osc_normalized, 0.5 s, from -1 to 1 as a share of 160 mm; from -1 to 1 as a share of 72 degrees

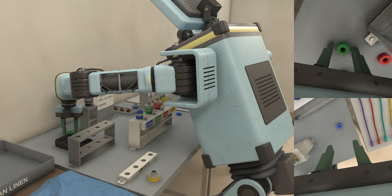R 423 -310 244, 0 0 -100, 0 -100 0, 44. L 626 303 17, 0 1 -100, -78 -63 0, 42. Base. Camera -419 1001 501, 62 -74 -26, -76 -65 2

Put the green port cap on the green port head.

[0.000, 0.000, 0.000, 0.000, 0.000, 0.000, 0.20, 0.002, -0.005, -0.007, 0.000, 0.000, 0.000, 0.57, 0.000, 0.000, 0.000]
